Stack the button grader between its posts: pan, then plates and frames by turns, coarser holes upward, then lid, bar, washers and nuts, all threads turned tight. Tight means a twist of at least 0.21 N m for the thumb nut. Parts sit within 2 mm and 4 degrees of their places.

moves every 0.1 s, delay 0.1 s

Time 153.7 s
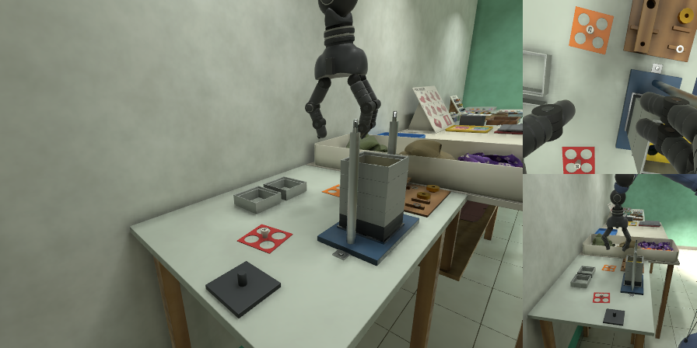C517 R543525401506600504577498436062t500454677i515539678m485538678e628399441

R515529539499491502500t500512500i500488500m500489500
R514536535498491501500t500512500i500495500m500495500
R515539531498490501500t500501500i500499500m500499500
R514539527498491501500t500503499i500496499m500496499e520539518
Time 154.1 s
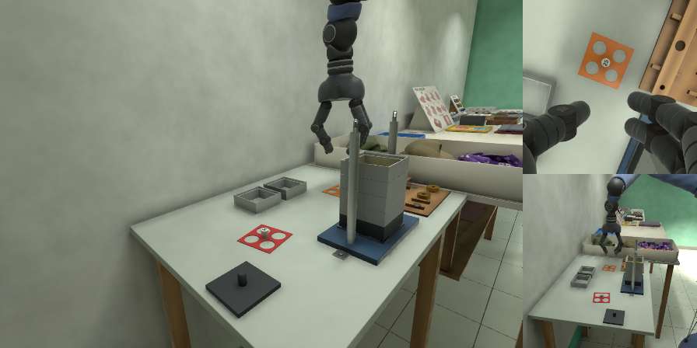C517 R549539419504600501585497448036t500469677i515528678m485527678e640411451

R513537523498492501500t500504500i500498500m500498500e518543517
R510529517499495501500t500505499i500498499
R506519509t500507498i500496499m500497499
R503507503t500501500i500499500m500499500
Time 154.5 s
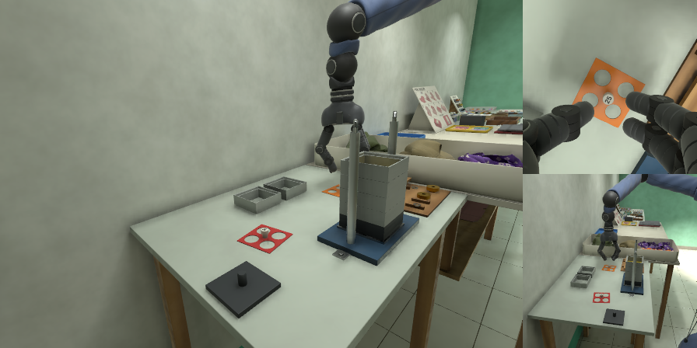C517 R554555429503600498590496457030t500473676i515525677m485525678e647426458

Rt500503500i500497500m500498500
R501498499t500498501i500502501m500502501
Rt500499501
R500500499t500502501i500497501m500497501
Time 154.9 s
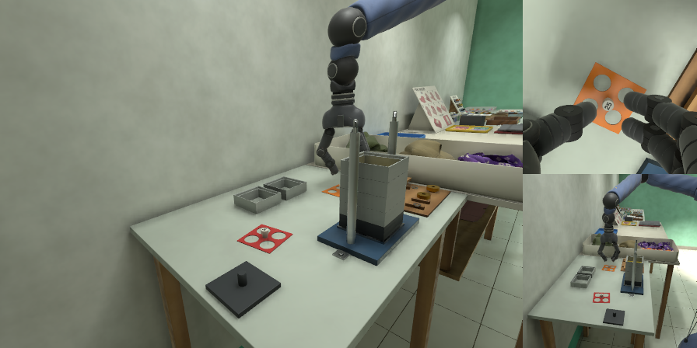C517 R554556429503600498590496457028t500474676i515524678m485524678e648426458

R500504499t500504500i500495500m500495500
R501510499t500505500e500514503
R501514499t500505500i500494500m500494500e500520504
R501516499t500505500i500495500m500495500e498518503
